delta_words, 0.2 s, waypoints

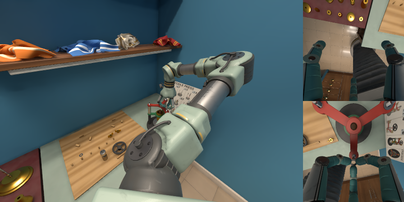R 101 399 558, 0 100 0, 100 0 -6, 14, tips 0 -15 133, 13 7 132, -13 7 132. L -424 309 -19, 0 100 0, 10 0 99, 142, tips 0 82 147, 71 -41 147, -71 -41 147. Base. Head -84 32. Camera 634, 0 53 85, 100 0 0

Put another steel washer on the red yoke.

R right 1 down 2 tipaway 0 close 14t500516487i479488481m521488481 L right 0 B500500500
